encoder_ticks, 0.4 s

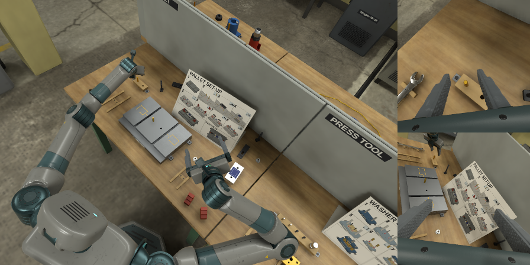R joints 81 54 -34 143 -104 89 28, 524 -188 386, 75 43 -50, 63 -70 35, 128. L joints 75 24 -50 46 -146 74 40, 934 409 93, 53 25 -81, 44 -90 0, 56. Torso joints 684. Base. Camera 86 -272 1239, 49 13 -86, 42 -90 10
2967,2665,1662,3677,862,3059,2372,128,2897,2322,1474,2568,384,2887,2499,56,684,0,0,2048

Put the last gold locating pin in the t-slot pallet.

2967,2665,1662,3676,862,3059,2372,128,2892,2321,1430,2544,409,2846,2512,24,684,0,0,2048
